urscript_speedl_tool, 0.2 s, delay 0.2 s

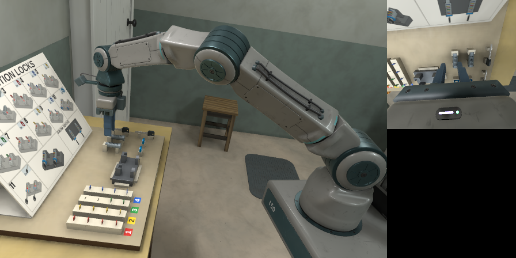R -199 460 793, 0 100 -1, 2 1 100, 28. Base. Camera 1390, 7 47 88, 99 -14 0

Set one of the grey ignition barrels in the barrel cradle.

speedl(in_tool([-0.026, 0.050, 0.176, -0.06, -0.01, 0.05]), a=5)
rq_move(190)
set_base([0.000, 0.000, 0.00])
